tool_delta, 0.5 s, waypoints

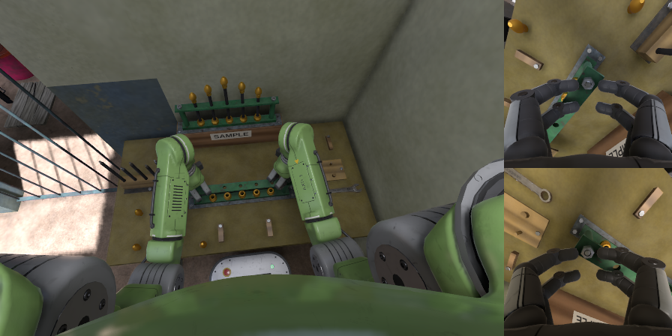R 116 757 326, 1 100 -1, -75 0 -66, 24, tips 18 -20 130, 18 20 131, -18 20 130, -18 -20 130. L -192 757 287, 0 100 0, -63 0 77, 24, tips 18 20 131, 18 -20 130, -18 -20 131, -18 20 130. Base. Camera 881, 0 90 43, 100 0 0

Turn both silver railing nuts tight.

R509515500501499378501t500500500i500500500m500500500r500500500 L509516501500500378499t500500500i500501500m500500500r500500500 B500500500
